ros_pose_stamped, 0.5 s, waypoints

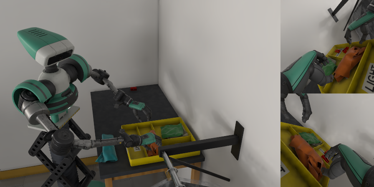R 591 27 85, 28 35 -90, 57 69 45, 37, tips 15 21 124, 21 72 125, 4 73 125, -13 73 122, -27 75 109. L 484 205 132, 42 -2 -91, -91 6 -42, 41, tips 15 -19 124, 21 -75 125, 4 -74 125, -13 -75 122, -27 -77 109. Base. Camera 923 -1144 1069, -29 84 -47, 95 31 -3
right_pose: {position: {x: 0.5908, y: 0.0271, z: 0.0852}, orientation: {x: 0.332, y: 0.915, z: 0.216, w: 0.075}}
right_gripper: {position: 0.0365}
right_thumb: {thumb_x: 0.0151, thumb_y: 0.0210, thumb_z: 0.1239}
right_index: {index_x: 0.0209, index_y: 0.0723, index_z: 0.1253}
right_middle: {middle_x: 0.0043, middle_y: 0.0726, middle_z: 0.1254}
right_ring: {ring_x: -0.0125, ring_y: 0.0731, ring_z: 0.1217}
right_little: {little_x: -0.0273, little_y: 0.0748, little_z: 0.1091}
left_pose: {position: {x: 0.4836, y: 0.2053, z: 0.1321}, orientation: {x: -0.666, y: 0.714, z: -0.155, w: 0.148}}
left_gripper: {position: 0.0406}
left_thumb: {thumb_x: 0.0151, thumb_y: -0.0190, thumb_z: 0.1241}
left_index: {index_x: 0.0210, index_y: -0.0747, index_z: 0.1253}
left_middle: {middle_x: 0.0039, middle_y: -0.0744, middle_z: 0.1252}
left_ring: {ring_x: -0.0127, ring_y: -0.0749, ring_z: 0.1216}
left_little: {little_x: -0.0272, little_y: -0.0767, little_z: 0.1093}
base: {forward: 0.0000, left: 0.0000, turn_left: 0.000}

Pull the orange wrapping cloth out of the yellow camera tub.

right_pose: {position: {x: 0.5965, y: 0.0445, z: 0.0569}, orientation: {x: 0.332, y: 0.916, z: 0.212, w: 0.075}}
right_gripper: {position: 0.0367}
right_thumb: {thumb_x: 0.0153, thumb_y: 0.0209, thumb_z: 0.1239}
right_index: {index_x: 0.0209, index_y: 0.0725, index_z: 0.1250}
right_middle: {middle_x: 0.0043, middle_y: 0.0730, middle_z: 0.1251}
right_little: {little_x: -0.0272, little_y: 0.0747, little_z: 0.1091}
left_gripper: {position: 0.0401}
left_thumb: {thumb_x: 0.0153, thumb_y: -0.0190, thumb_z: 0.1239}
left_index: {index_x: 0.0203, index_y: -0.0741, index_z: 0.1255}
left_middle: {middle_x: 0.0039, middle_y: -0.0743, middle_z: 0.1252}
left_ring: {ring_x: -0.0128, ring_y: -0.0747, ring_z: 0.1216}
left_little: {little_x: -0.0273, little_y: -0.0765, little_z: 0.1093}
base: {forward: 0.0000, left: 0.0001, turn_left: 0.000}
